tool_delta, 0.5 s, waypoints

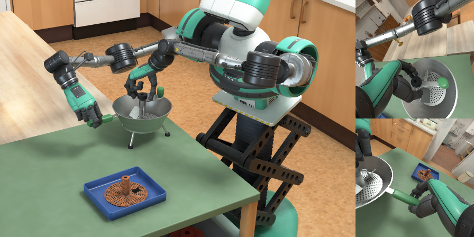R -243 917 1676, 22 96 16, 59 0 -80, 19, tips 14 28 125, 24 62 126, 6 62 126, -10 43 56, -22 42 51. L -92 875 1788, 1 100 0, 93 -1 -37, 42, tips 15 -18 124, 24 -75 125, 6 -75 125, -10 -40 62, -22 -40 57. Base. Camera 1034, 1 47 88, 100 -3 0

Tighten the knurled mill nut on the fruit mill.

R500500500500500500485t501520494i498488496m500492496r500499500l500500500 L502501501500501381490t500495500i500505500m501505500r500500503l501501502 B500500500
